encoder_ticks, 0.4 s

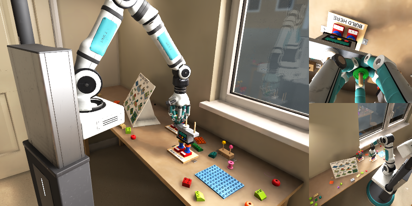R joints 26 21 123 1 36 -66, 447 -189 171, 0 1 -100, 78 63 1, 11, tips 0 -11 145, 11 -4 146, 8 11 146, -10 12 146, -13 -5 146. Torso joints 686. Base. Camera -355 -721 619, 71 61 -35, 66 -75 1
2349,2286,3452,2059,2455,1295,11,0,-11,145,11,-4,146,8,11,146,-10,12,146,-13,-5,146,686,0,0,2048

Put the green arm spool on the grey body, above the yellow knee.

2350,2290,3452,2059,2451,1295,0,0,-7,143,4,-3,143,4,6,143,-6,7,143,-8,-3,143,686,0,0,2048
